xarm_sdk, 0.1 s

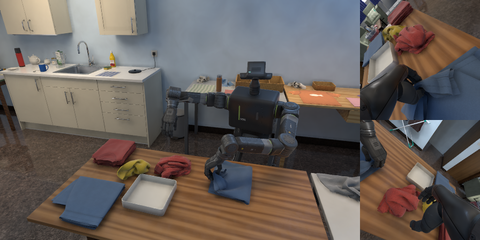R 521 -328 212, -9 -2 -100, 97 21 -9, 60, tips 15 9 125, 21 84 125, 4 84 126, -12 85 122, -28 87 109. L 582 -35 53, -5 21 -98, -20 96 21, 4, tips 16 -43 121, 21 -62 125, 4 -62 124, -13 -59 121, -28 -61 109. Base. Camera 1535 319 843, -78 -46 -42, -50 87 -2
right.set_servo_cartesian([521.3, -327.5, 211.9, -174.9, 0.0, 102.2])
right.set_gripper_position(531)
right.move_thumb(15.0, 9.1, 124.5)
right.move_index(21.0, 83.9, 125.4)
right.move_middle(4.3, 84.2, 125.5)
right.move_ring(-12.5, 85.1, 121.8)
right.move_little(-28.0, 86.6, 109.3)
left.set_servo_cartesian([582.0, -34.9, 53.4, 167.8, -0.2, -168.1])
left.set_gripper_position(33)
left.move_thumb(16.5, -43.1, 121.2)
left.move_index(20.8, -61.6, 124.7)
left.move_middle(3.8, -62.2, 123.9)
left.move_ring(-12.5, -58.8, 121.2)
left.move_little(-28.0, -60.6, 109.2)
base.move(0.0, 0.0, 0.0)

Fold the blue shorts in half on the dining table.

right.set_servo_cartesian([521.2, -327.2, 212.1, -174.9, 0.1, 102.2])
right.set_gripper_position(530)
right.move_thumb(15.1, 9.0, 124.5)
right.move_index(21.0, 84.0, 125.5)
right.move_middle(4.3, 84.2, 125.6)
right.move_ring(-12.5, 84.5, 121.8)
left.set_servo_cartesian([582.1, -37.0, 50.5, 167.9, 0.0, -168.1])
left.set_gripper_position(0)
left.move_thumb(17.4, -53.1, 117.2)
left.move_index(20.4, -52.8, 121.7)
left.move_middle(3.9, -59.9, 123.0)
left.move_ring(-12.5, -58.5, 121.1)
left.move_little(-27.9, -60.6, 109.2)
